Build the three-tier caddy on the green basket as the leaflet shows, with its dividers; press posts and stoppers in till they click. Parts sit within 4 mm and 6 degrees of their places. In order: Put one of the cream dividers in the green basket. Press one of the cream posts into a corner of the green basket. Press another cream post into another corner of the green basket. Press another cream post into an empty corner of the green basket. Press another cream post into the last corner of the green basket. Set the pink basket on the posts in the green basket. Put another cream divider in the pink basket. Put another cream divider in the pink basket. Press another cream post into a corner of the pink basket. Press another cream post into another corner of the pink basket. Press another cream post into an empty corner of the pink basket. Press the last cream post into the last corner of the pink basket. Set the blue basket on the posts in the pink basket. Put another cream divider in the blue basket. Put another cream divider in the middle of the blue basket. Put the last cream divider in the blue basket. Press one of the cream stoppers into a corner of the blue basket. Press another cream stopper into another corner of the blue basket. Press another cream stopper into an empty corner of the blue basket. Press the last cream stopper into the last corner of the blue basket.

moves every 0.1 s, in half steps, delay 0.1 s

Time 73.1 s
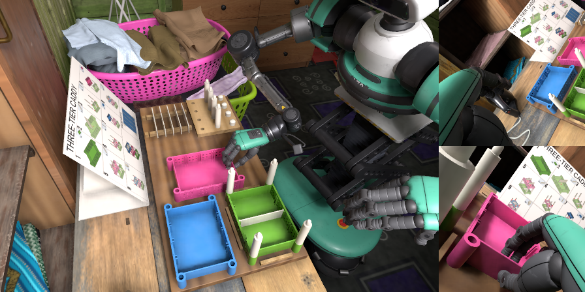C546 R517673401458590488413456475011t515533625i524560626m507558626r490541566l479539560e526625491 L566598308475597508592526469096t515512623i521394624m504394625r488393622l472396602e658610318

Rt500505500i500494500m500494500
Rt500505500i500494500m500494500
Rt500501499m500498499
Rt501517493i498492496m499492495r500500499l500500499
Rt504533483i496485492m498484490r500500497l501500497
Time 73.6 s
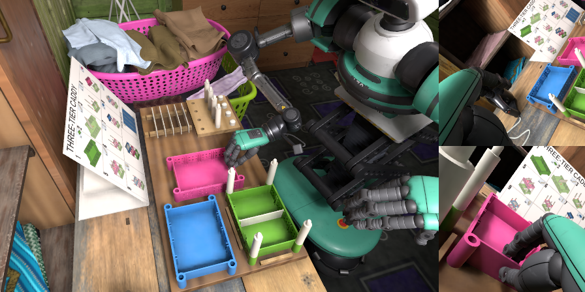C546 R517673401458590488413456475000t515537624i524553626m507552625r490541566l479539559e526625491 L566598308475597508592526469096t515512623i521394624m504394625r488393622l472396602e658610318

Rt507543473i495480488m497479486
R500496500t507541475i495481489r500500497l501501497
R500484500i495480489m498478486r500500497l501500497
R500464503t506538477l500500498
R496434510r500500497l500500498
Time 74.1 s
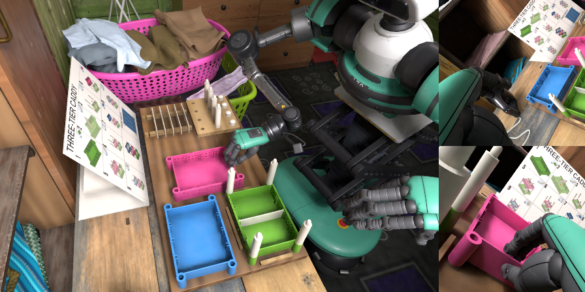C546 R517670401458590488413457475000t515541623i524553625m507553625r491540561l479539555e526624491 L566598308475597508592526469096t515512623i521394624m504394625r488393622l472396602e658610318

R492408520e485460521
R490392521m497478485r499501497l500501498e483450520
R493386516e485452513
R497388506e486456503
R500396500501496501500r500501498l500501499e487460496
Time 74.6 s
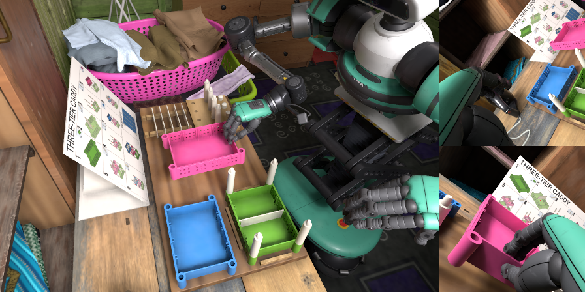C546 R515644405459590488413457475000t515541623i524553625m507553625r490541558l479540552e522613495 L566598308475597508592526469096t515512623i521394624m504394625r488393622l472396602e658610318

R505418491501486501500e490466504
R510442484499474501500e496472518
R512460479499466501500r500502499l500501499
R514472477499460501500
R512482476499458501500
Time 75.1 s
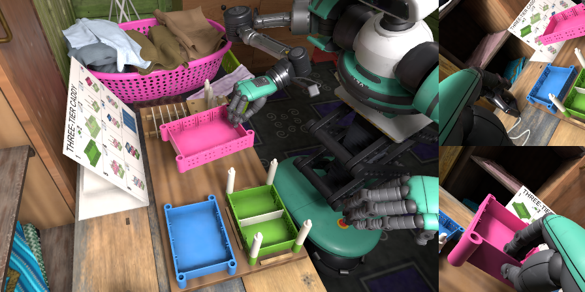C546 R517630401461590480420457459000t515541623i524553625m507553625r490543556l478542551e521607498 L566598308475597508592526469096t515512623i521394624m504394625r488393622l472396602e658610318

R512486476499460501500
R511490477500460500500
R511492477499458499500m497477484
R511494477497458500500e509486534
R511496477497460500500
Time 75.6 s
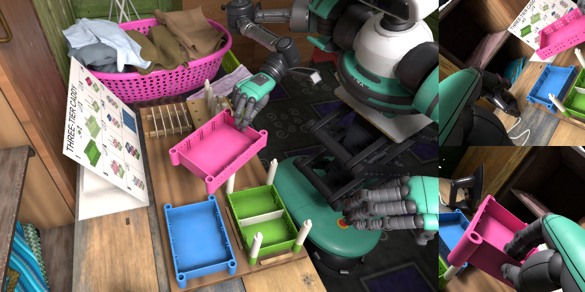C546 R521627394472590467442457431000t515541623i524553625m506553625r490543556l478542551e523604509 L566598308475597508592526469096t515512623i521394624m504394625r488393622l472396602e658610318

R511496477499460501500
R509498476497458500500
R509500476499458499500
R510500479499458499500
R510500479500460500500
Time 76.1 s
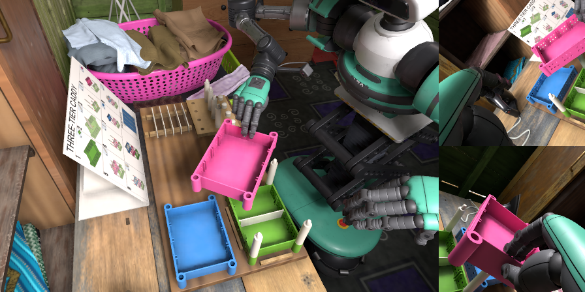C546 R524627388485590460468457416000t515541623i524553625m506553625r490543556l478542551e524602512 L566598308475597508592526469096t515512623i521394624m504394625r488393622l472396602e658610318

R510502479497460500500
R508504477499458499500e493474487
R508504477499458499500e491474480
R508506477499460499500
R507510479497462500500
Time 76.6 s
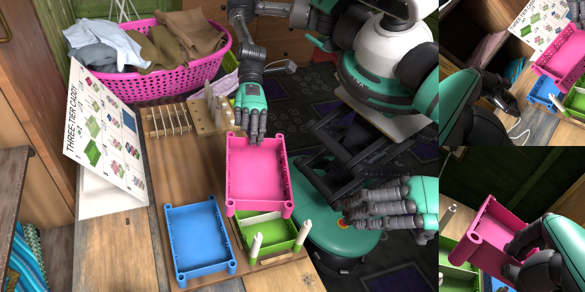C546 R527628381502590457503457410000t515541623i524553625m506553625r490543556l478542551e522596508 L566598308475597508592526469096t515512623i521394624m504394625r488393622l472396602e658610318

R507514481499464501500
R507518484497468500500
R508520489499478499500
R504520493499488499500
R503512497
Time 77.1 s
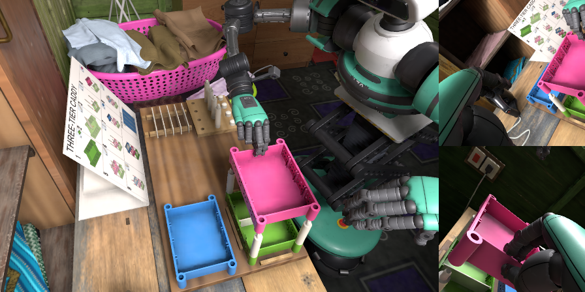C546 R529633378512590458523456413000t515541623i524553625m506553625r490543556l478542551e521602502 L566598308475597508592526469096t515512623i521394624m504394625r488393622l472396602e658610318

R501504501497498500500
hold
hold
R499510501492500500500
R494520503486502500500
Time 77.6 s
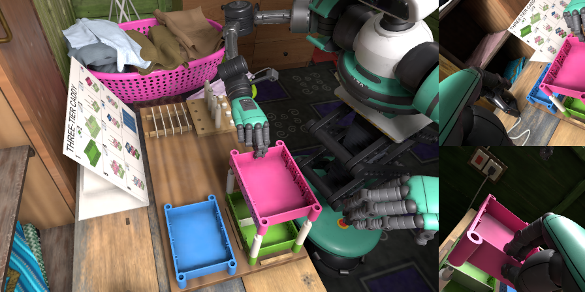C546 R529634377513589456525454415000t515541623i524553625m506553625r490543556l478542551e521605502 L566598308475597508592526469096t515512623i521394624m504394625r488393622l472396602e658610318

R494522503489502500500
R499514501494500500500t506537478m497476483
R503516500
R503518500e501504499
R500512500
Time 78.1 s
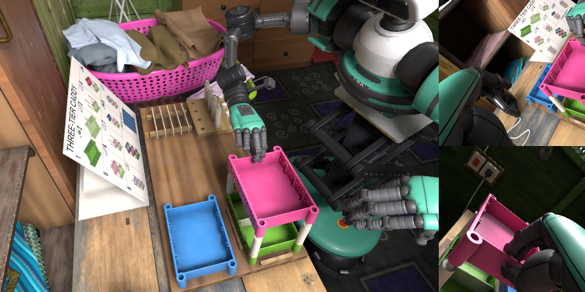C546 R528640378512587452524450417000t515541623i524553625m507552625r490543556l478542551e523609503 L566598308475597508592526469096t515512623i521394624m504394625r488393622l472396602e658610318

R500502500
hold
hold
hold
R500504500500500500500
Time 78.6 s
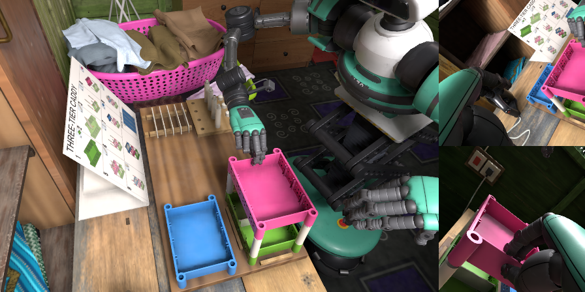C546 R528641377512587451524450417000t515541623i524553625m507552625r490543556l478542551e523609503 L566598308475597508592526469096t515512623i521394624m504394625r488393622l472396602e658610318

R500508500
R501510501501500499500
R501506501
R501504501500500500500
hold
hold
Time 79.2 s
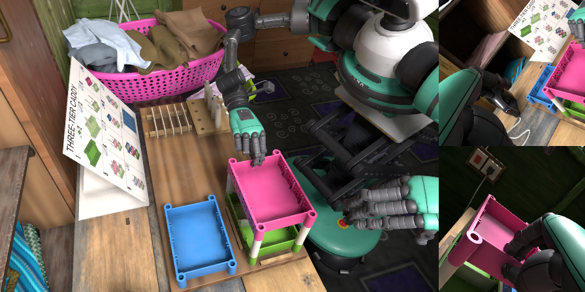C546 R528642377512587452524451416000t515541623i524553625m507553625r490543556l478542551e523609503 L566598308475597508592526469096t515512623i521394624m504394625r488393622l472396602e658610318

Rt503520491i497489495m498487492
Rt500499500i500499500m500499500
Ri500501500m500501500
Rt500499500i500501500m500501500
Rt500498500i500501499m500501499
Rt500497500i500502499m500502499
Rt500495501i500505500m499506499r500498504l501498502
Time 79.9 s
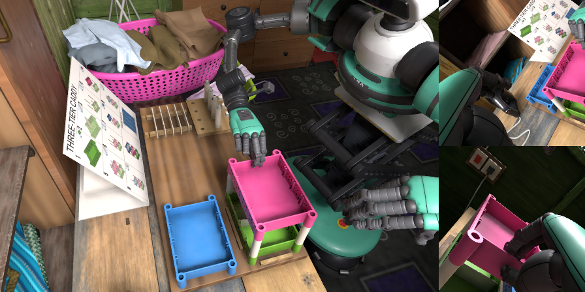C546 R528642378513587452524450416002t515538623i524556625m507555626r490543556l478542551e523610503 L566598308475597508592526469096t515512623i521394624m504394625r488393622l472396602e658610318

Rt500495501i500505501l500499503
R500492500t500497501i500503501m499503500r500498507l501498506
R500478500r500500504l500499504
R500454500r500500504
R500430500l500500502
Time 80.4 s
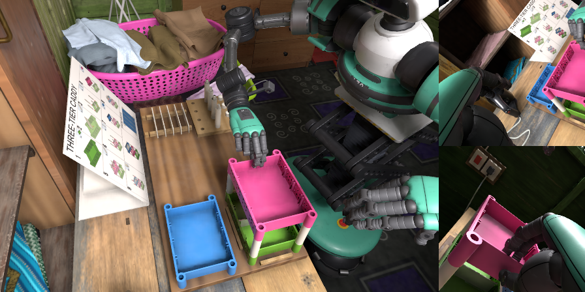C546 R528641378513587452524450417013t515533624i524561626m506561625r490541562l478540556e523609503 L566598308475597508592526469096t515512623i521394624m504394625r488393622l472396602e658610318

R492426509503506500500r500500502
R478442523506514497500r500500502e499452524
R458466540508524497500l501500501
R446486553511532494500r500499501
R439502561513536493500l500500501
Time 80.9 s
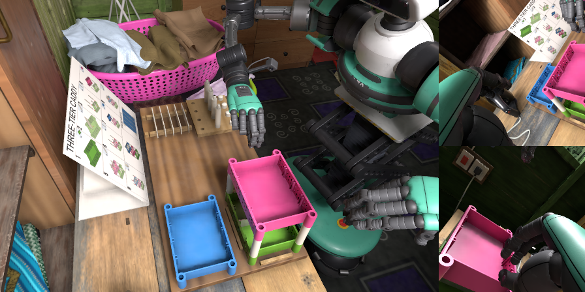C546 R524626382509588454515453413012t515533624i524561626m506561625r490541565l478540558e522599508 L566598308475597508592526469096t515512623i521394624m504394625r488393622l472396602e658610318

R435510562513536493500l500499501
R435516562511536494500
R435520562511538494500
R435522562513538493500e519484538
R436524561514538494500
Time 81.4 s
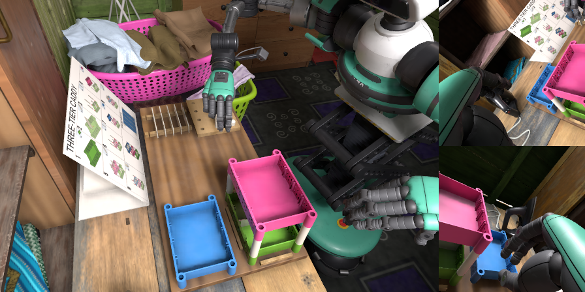C546 R505630400500593462480463409012t515533624i524561626m506561625r490540566l479539560e528594522 L566598308475597508592526469096t515512623i521394624m504394625r488393622l472396602e658610318

R436524561514538494500
R435526562513536496500
R435528562513536493500
R433530561513538493500
R435528559514538494500
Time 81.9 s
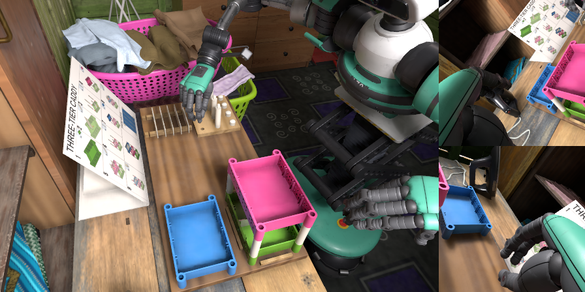C546 R490636415496596473452474416012t515533624i524561626m506561625r490540566l479539560e531593528 L566598308475597508592526469096t515512623i521394624m504394625r488393622l472396602e658610318

R433530561513538496500
R433532561513536496500e501496501
R435534562513536493500
R435534559513538493500
R435538559514538494500
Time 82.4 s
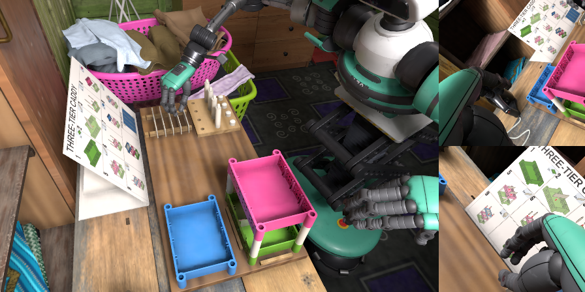C546 R472645431495599485425486435012t515533624i524561626m506561625r490540566l479539560e532593529 L566598308475597508592526469096t515512623i521394624m504394625r488393622l472396602e658610318

R433542561513538496500
R433548561513536496500
R440552556511534494500
R450556546510530496500e484508473
R462550533508520497500
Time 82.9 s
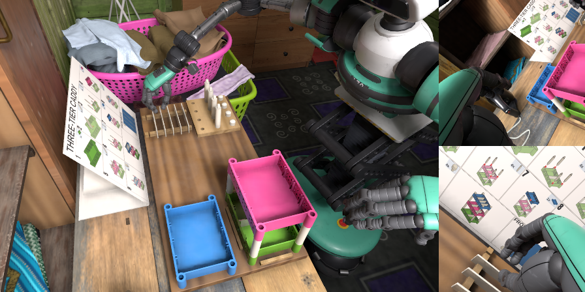C546 R456657447498600497408497462012t515533624i524561626m506561625r490540566l479539560e530596525 L566598308475597508592526469096t515512623i521394624m504394625r488393622l472396602e658610318

R481536517506510500500
R493522507
R499510501
hold
hold
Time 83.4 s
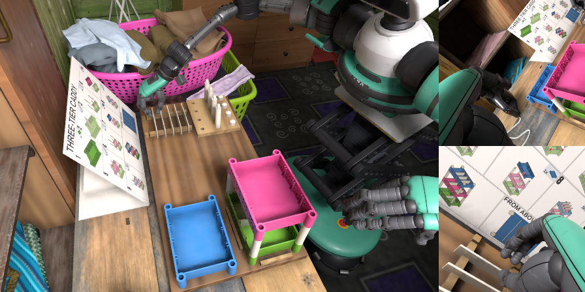C546 R451665452500600501404500471012t515533624i524561626m506561625r490540566l479539560e528598522 L566598308475597508592526469096t515512623i521394624m504394625r488393622l472396602e658610318

hold
R500512500499502499500
R500526500497502500500
R501534499
R501534499
R501528499
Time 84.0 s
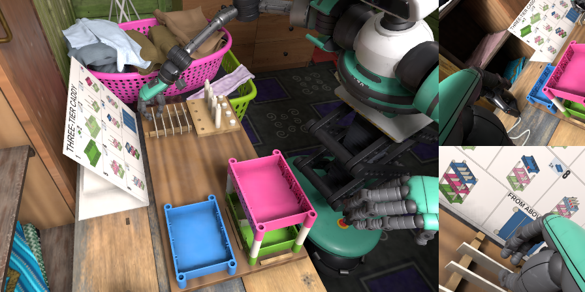C546 R451670452500600500404500472012t515533624i524561626m506561625r490540566l479539560e528599521 L566598308475597508592526469096t515512623i521394624m504394625r488393622l472396602e658610318

R500520500
R499510501
hold
hold
hold
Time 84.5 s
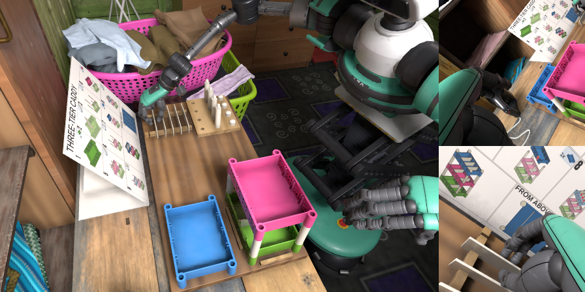C546 R450674451500600500404500472012t515533624i524561626m506561625r490540566l479539560e528601520 L566598308475597508592526469096t515512623i521394624m504394625r488393622l472396602e658610318

Rt500504500i500494500m500495500
hold
Rt500504500i499494500m500495500
Rt500504500i499494500m500495500
Rt500504500m500495500
Rt500501500i500497499m500498500
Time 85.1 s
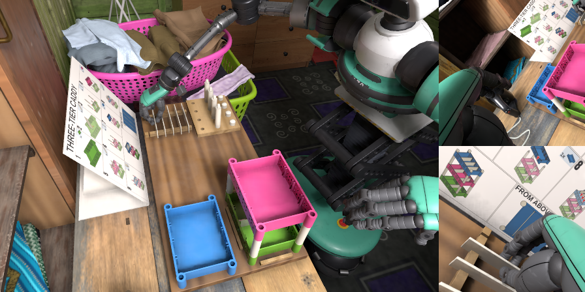C546 R450674451500600500404500472002t515537624i524554626m506555625r490540566l479539560e528601520 L566598308475597508592526469096t515512623i521394624m504394625r488393622l472396602e658610318

Rt500505498i499496498m500499499
Rt501510496i499495497m500497497r500500497l501501498
Rt501514495i498493497m500496497
Rt501512496r500500497l501500497
R501490499m499495498r500500497l500500497
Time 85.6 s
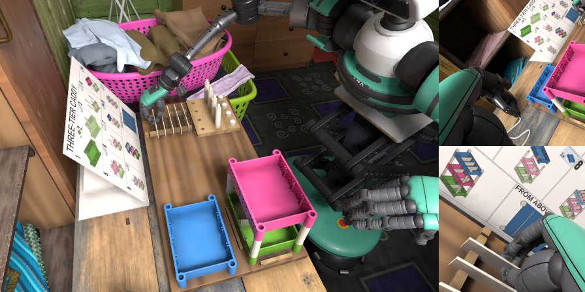C546 R450674451500600500404500472000t515539624i524553625m506553625r490540564l479539558e528601520 L566598308475597508592526469096t515512623i521394624m504394625r488393622l472396602e658610318

R501476499r500500497
R504450496500498500500r500500497l500500498
R510424490500496500500r500500497l500501498e503472511
R525410471500488500500e502468510
R543414450501478499500r500501498l500501498e502472507
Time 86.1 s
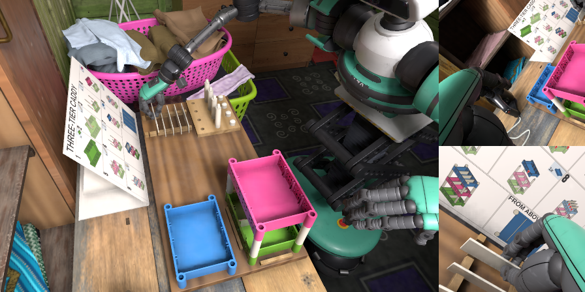C546 R452663450499600500405499470000t515539624i524552626m506553625r490540559l479540554e528596522 L566598308475597508592526469096t515512623i521394624m504394625r488393622l472396602e658610318

R558426434503472500500e497480497
R564436425503468500500e494482489
R566444420503466500500r499501499l500501498e490484482
R569450417501464499500e487484476
R571456415501464499500e484486468
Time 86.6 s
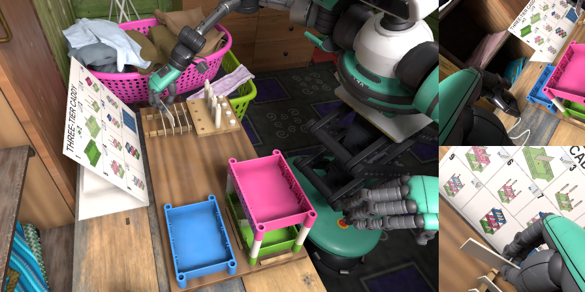C546 R467645432499600502416500446000t515539624i524552626m506553625r490541557l478541551e526591519 L566598308475597508592526469096t515512623i521394624m504394625r488393622l472396602e658611318

R571456415503464500500r500501499e484484465
R572458417503464500500e482486458
R573460415503464500500e482486452
R572462414500464500500e483484448
R573466415501462499500
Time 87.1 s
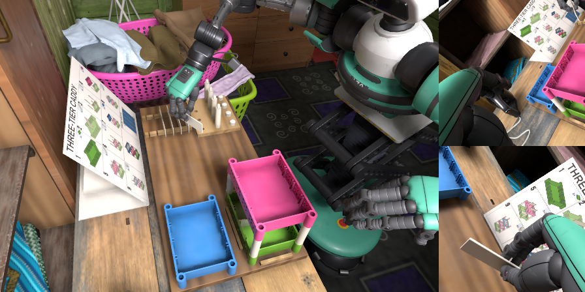C546 R483636412498600503435501424000t515539624i524552626m506553625r490542556l478542551e523588511 L566598308475597508592526469096t515512623i521394624m504394625r488393622l472396602e658610318

R573466415501462499500
R572466414501462501500
R573468412501464501500e490484429
R573468412501464501500e494480422
R575472414503462500500e499484421
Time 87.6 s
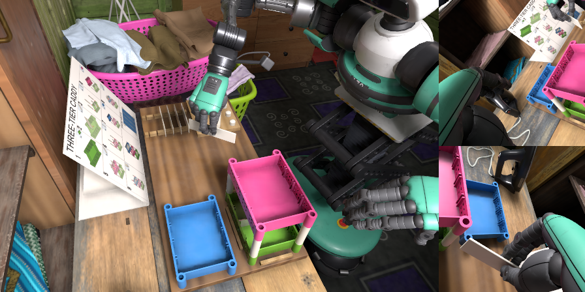C546 R502627389496600504464503407000t515539624i524552626m506553625r490542556l478542551e519585494 L566598308475597508592526469096t515512623i521394624m504394625r488393622l472396602e658610318

R575474414501462499500
R573476412500462500500
R575480411500462500500
R576486412501462501500e521496406
R576496412501462501500e528498405
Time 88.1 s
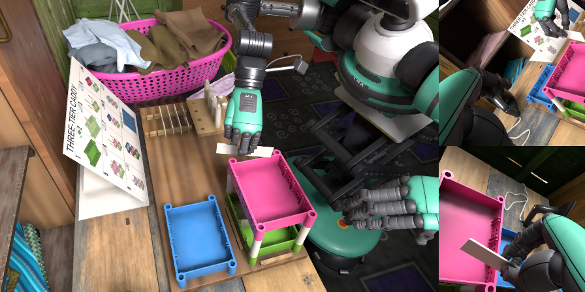C546 R523620364495600505501505400000t515539624i524552626m506553625r490542556l478542551e522582466 L566598308475597508592526469096t515512623i521394624m504394625r488393622l472396602e658610318

R569510419501466501500e531506413
R555530434500474500500e527518432
R536538457500482500500
R517536480
R504522496
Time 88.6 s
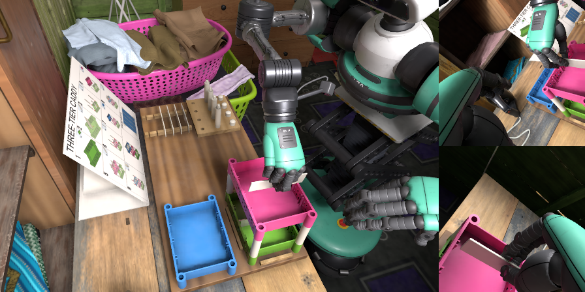C546 R537626347493600505525507403000t515539624i524552626m506553625r490542556l478542551e528586450 L566598308475597508592526469096t515512623i521394624m504394625r488393622l472396602e658610318

R501510501497500500500
hold
hold
hold
R500508494501504501500
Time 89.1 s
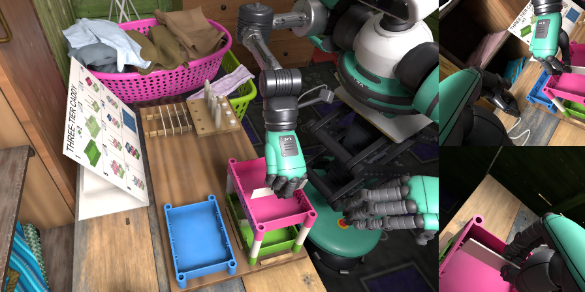C546 R537628347493600504525506403000t515539624i524552626m506553625r490542556l478542551e527587451 L566598308475597508592526469096t515512623i521394624m504394625r488393622l472396602e658610318

R503514489504506504500
R505516489
R504514493
R503512497
R504510499
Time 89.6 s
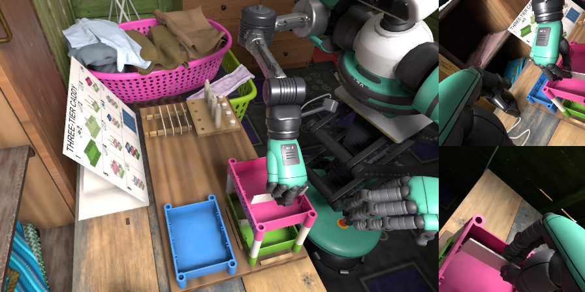C546 R538632345491599506523508403000t515539624i524552626m506553625r490542556l478542551e529587448 L566598308475597508592526469096t515512623i521394624m504394625r488393622l472396602e658610318

R503508497500498497500
R500510497500496494500
R496512499498496490500
R496514501496498490500
R496510501
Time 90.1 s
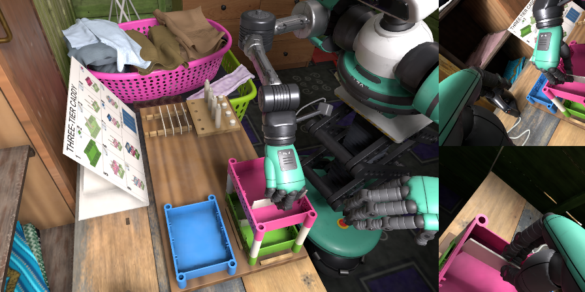C546 R538635345497600505525506403000t515539624i524552625m506553625r490542556l478542551e529591448 L566598308475597508592526469096t515512623i521394624m504394625r488393622l472396602e658610318

hold
hold
hold
R500504503496500499500
R499508504489502497500
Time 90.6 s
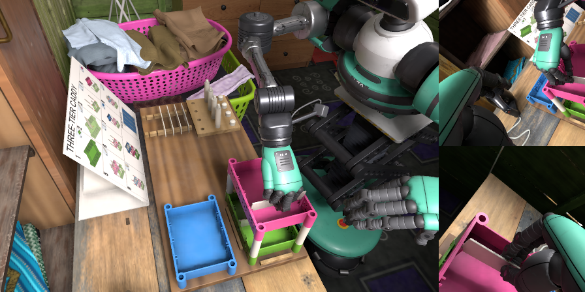C546 R538636345497600503525504403000t515539624i524552625m506553625r490542556l478542551e528592449 L566598308475597508592526469096t515512623i521394624m504394625r488393622l472396602e658610318

R497514506487502496500
R499518507490500496500
R499520504493500499500
R500518503494500500500
R500514500
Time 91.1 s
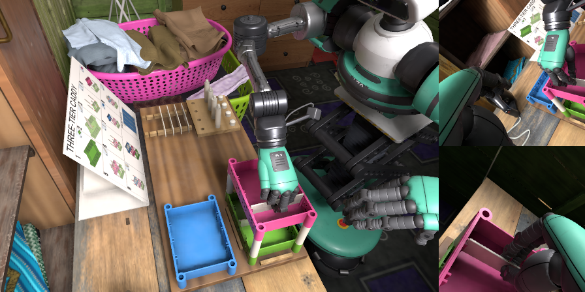C546 R537641345499600495524495403000t515539624i524552625m506553625r490542556l478542551e526597454 L566598308475597508592526469096t515512623i521394624m504394625r488393622l472396602e658611318

R500512500e500500503
hold
hold
hold
hold
Rt501506498i499497499m500497499
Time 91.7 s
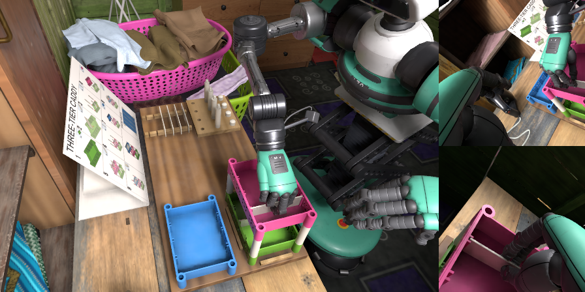C546 R537642345499600494525495403000t515539624i524552625m506553625r490542556l478542551e526596454 L566598308475597508592526469096t515512623i521394624m504394625r488393622l472396602e658610318

Rt499500500i500499500m500499500
Rt500499500i500501500m500501500
Rt500498500i500502500m500502500
Rt500498500i500503500m500503500
Rt500498500i500503500m500503500
Rt500497500i500506500m500504500r500499502l500499501
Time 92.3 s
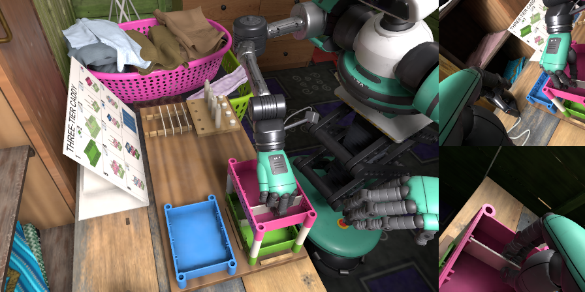C546 R537642345499600495525495403004t514536624i524555626m506556625r490542556l478542551e526597454 L566598308475597508592526469096t515512623i521394624m504394625r488393622l472396602e658610318

Rm500504500r500499504l500499503
Rl501498506
Rt501499500r500499506
R501490501r500499505l500499502
R501476501m501500500r500499505l500500502
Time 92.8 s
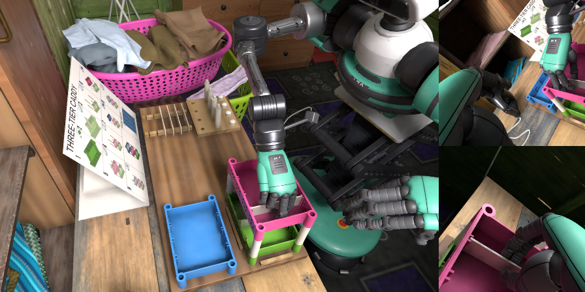C546 R537642345499600495525495403011t515534624i524560626m506560625r490541562l479539556e526596454 L566598308475597508592526469096t515512623i521394624m504394625r488393622l472396602e658610318

R499456501r500500502
R497436503r500500502
R486436520501508499500l500500502
R466452550501520499500e478468551
R445474575501530499500e472474578
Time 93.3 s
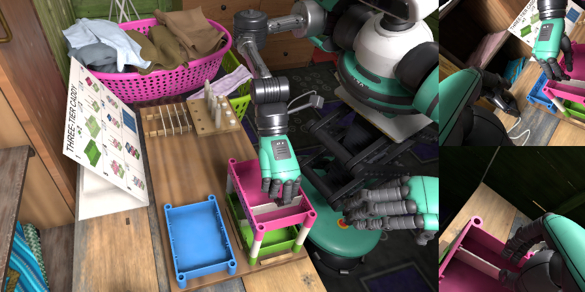C546 R536630348500600495521495402012t515533624i524560626m507560625r490540566l478539559e524590459 L566598308475597508592526469096t515512623i521394624m504394625r488393622l472396602e658610318

R434490589501536499500l501500501e473482594
R431500592501538499500e479490597
R430510593501538499500e485496596
R430514593501538499500e492500592
R430516593503538500500e499500591
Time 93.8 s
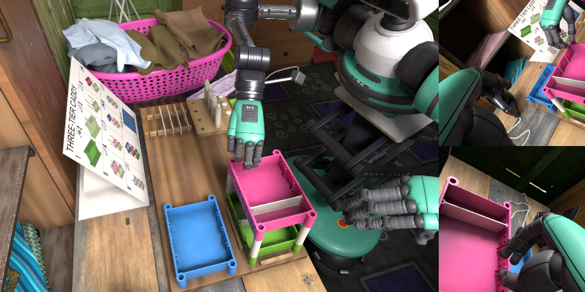C546 R518629371499600495488495401012t515533624i524560626m507560625r490540566l479539560e519588484 L566598308475597508592526469096t515512623i521394624m504394625r488393622l472396602e658611318

R431518592503538500500e503502583
R431520592501538499500e509504583
R431522592501538499500
R431520592503538500500
R432524593504536499500
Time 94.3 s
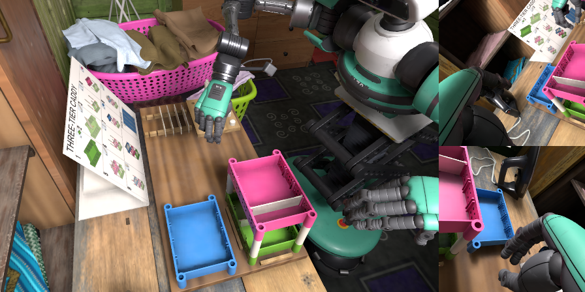C546 R500634395498600496455496411012t515533624i524560626m507560625r490540566l479539560e521589505 L566598308475597508592526469096t515512623i521394624m504394625r488393622l472396602e658610318

R431524592501536499500
R431526592501538499500e521504556
R432528590503538500500e521502551
R432528590503538500500e521506545
R432532590503536500500e521508539
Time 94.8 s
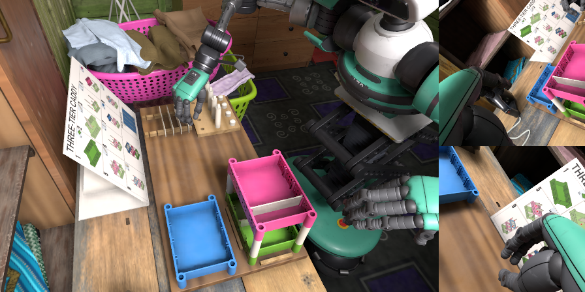C546 R484640417499600498431498428012t515533624i524560626m507560625r490540566l479539560e525591517 L566598308475597508592526469096t515512623i521394624m504394625r488393622l472396602e658611318

R432536590501536499500
R434538589501536499500
R437544586503536500500
R436550583501534501500
R443558573501530501500
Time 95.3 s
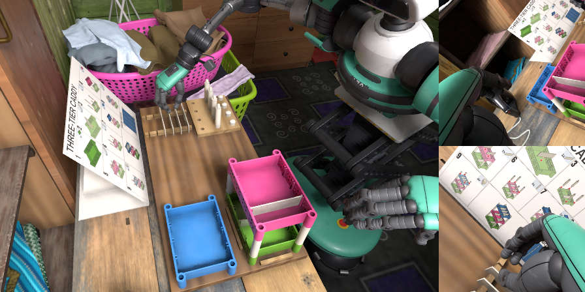C546 R466651442500600500410500457012t515533624i524560626m507560625r490540566l479539560e531595527 L566598308475597508592526469096t515512623i521394624m504394625r488393622l472396602e658610318

R456562557500524500500
R472556537500516500500e497508494
R486542520501508501500
R494522506501504501500
hold
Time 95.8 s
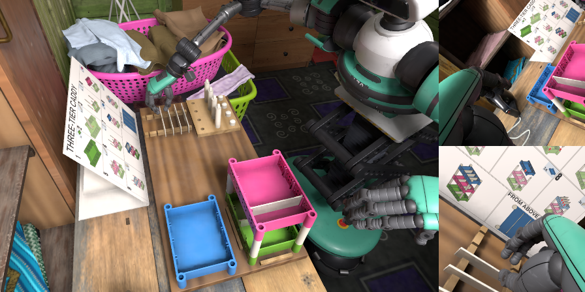C546 R457664453500600501404500471012t515533624i524560626m507560625r490540566l479539560e531597527 L566598308475597508592526469096t515512623i521394624m504394625r488393622l472396602e658610318

R500502500
hold
hold
R500512500
R500526500497498500500
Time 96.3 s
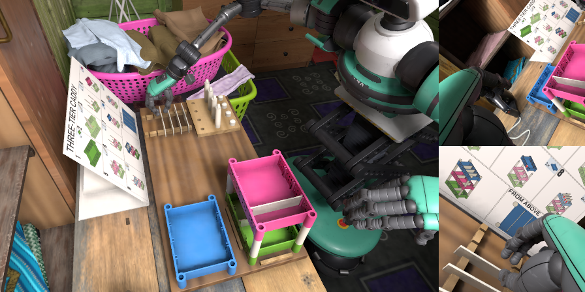C546 R457666453500600501404500472012t515533624i524560626m507560625r490540566l479539560e531597526 L566598308475597508592526469096t515512623i521394624m504394625r488393622l472396602e658610318

R500536500
R501534501
R500528500500500500500
R500520500
R500510500
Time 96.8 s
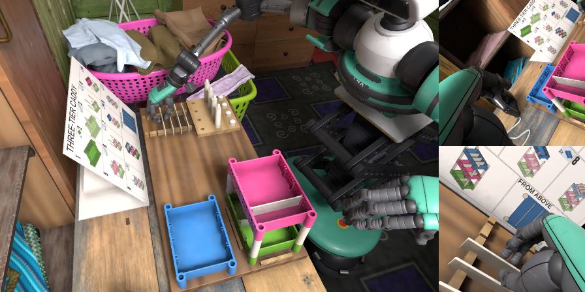C546 R457673453500600500404500471012t515533624i524560626m507560625r490540566l479539560e531600525 L566598308475597508592526469096t515512623i521394624m504394625r488393622l472396602e658610318

hold
hold
hold
hold
Rt500504500i500494500m500495500
hold
